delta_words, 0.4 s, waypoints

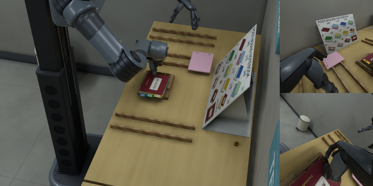R 39 1241 1515, 0 100 -2, -3 2 100, 3, tips 16 32 107, 25 59 108, 6 45 63, -14 42 56. L 186 1129 1736, -25 88 -41, -90 -5 43, 96, tips 17 12 122, 29 -105 124, 6 -107 125, -18 -107 121. Base. Camera 1288, -1 67 74, 100 2 0

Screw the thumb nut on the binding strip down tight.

R left 2 down 2 near 1 tipaway 1 cw 45 close 3t503507497i499493496m500500500r500500500 L right 0 tipaway 0t500501500i500500500m500499500r500501500 B500500500
